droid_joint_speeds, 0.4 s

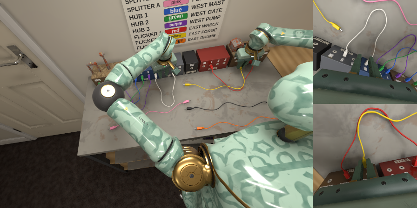R joints 128 34 -106 93 -111 95 -151, 617 -170 54, 13 0 -99, 0 100 0, 11. L joints 142 44 -115 99 -107 97 -145, 598 252 107, 17 4 -98, -26 97 0, 22. Torso joints 135. Base. Camera 83 296 692, 51 2 -86, -13 -99 -9

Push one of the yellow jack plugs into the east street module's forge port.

[0.00, -0.03, 0.00, -0.05, 0.01, 0.00, -0.02, 1.00, 0.00, 0.00, 0.00, 0.00, 0.00, 0.00, 0.00, 0.80, 0.000, 0.000, 0.000, 0.000]
